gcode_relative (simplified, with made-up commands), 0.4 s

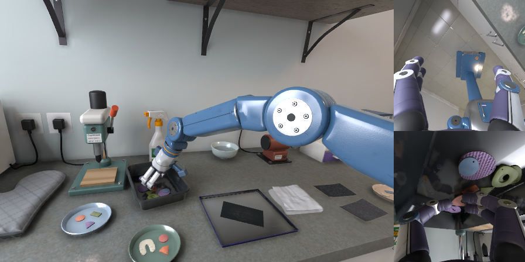R 805 -326 11, 46 8 -88, -18 98 0, 19, tips 0 -22 130, 12 13 130, -12 16 131. L 547 225 310, 0 0 -100, 0 -100 0, 126, tips 0 75 145, 12 -74 147, -12 -74 147. Camera 364 84 380, 53 -80 -29, -82 -56 5

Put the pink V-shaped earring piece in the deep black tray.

T1 G91 G1 X1.9 Y0.4 Z1.0 A-0.2 B0.3 C0.0 S4.4
T1 M100 (thumb) 0.0 -1.8 1.2
T1 M100 (middle) 0.0 0.6 1.0
